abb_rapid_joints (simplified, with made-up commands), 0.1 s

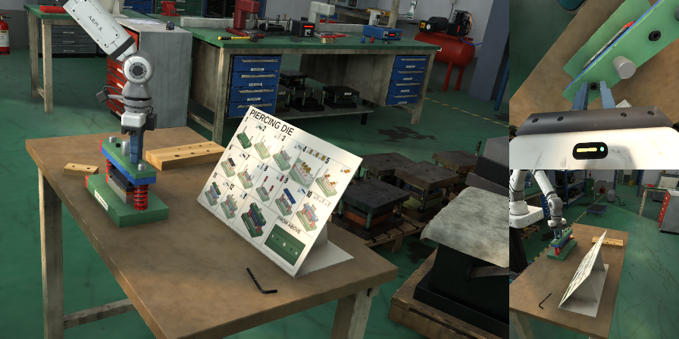R joints 21 40 96 0 45 11, 595 -205 154, 0 -1 -100, 53 85 0, 21. Torso joints 608. Base. Camera 224 -1428 652, 47 80 -37, 88 -46 11
MoveAbsJ [20.8,39.5,95.6,-0.5,44.5,11.4], v10, fine, tool0;
g_MoveTo 20.9;
Set_torso [608.1];
Set_base [0.0,0.0,0.0];

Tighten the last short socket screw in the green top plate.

MoveAbsJ [20.7,39.4,96.0,-1.0,44.0,-18.2], v20, fine, tool0;
Set_base [-0.1,0.0,0.0];
